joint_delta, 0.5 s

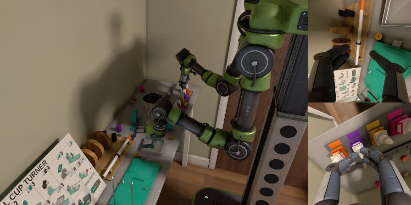R joints 30 6 102 -34 -100 -108, 427 -469 901, 4 10 -99, 34 94 11, 4, tips 0 -10 145, 12 9 146, -12 12 147. L joints -3 -8 119 0 -106 3, 506 202 929, 71 0 -71, -71 0 -71, 47, tips 0 33 145, 12 -31 147, -12 -31 147. Torso joints 684. Base. Camera 157 1104 1751, 25 -81 -53, -95 -30 2

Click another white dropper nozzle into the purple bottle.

R500495477503522515496t500502499i500498499m500497499 L499502498499498501501t500500500i500499500m500499500
